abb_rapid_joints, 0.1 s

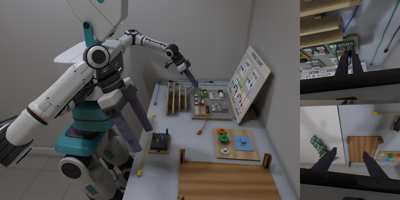R joints 104 93 -61 131 -80 105 -134, 344 -395 277, 43 -6 -90, 13 99 0, 89. L joints 71 90 -81 116 66 -52 37, 487 445 68, 56 2 -83, -4 100 0, 12. Torso joints 309. Base. Camera 489 -945 699, -18 86 -47, 98 18 -5
T_ROB_R: MoveAbsJ [103.9,92.7,-60.6,130.8,-80.2,105.2,-134.5], vmax, fine, tool0;
T_ROB_R: g_MoveTo 89.0;
T_ROB_L: MoveAbsJ [71.2,90.4,-81.0,116.3,65.8,-52.1,36.7], vmax, fine, tool0;
T_ROB_L: g_MoveTo 12.0;
Set_torso [308.6];
Set_base [0.0,0.0,0.0];

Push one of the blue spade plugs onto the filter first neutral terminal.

T_ROB_L: MoveAbsJ [70.6,89.4,-81.4,115.2,64.7,-51.3,37.3], vmax, fine, tool0;
T_ROB_L: g_MoveTo 0.0;
Set_base [-0.2,0.0,0.0];
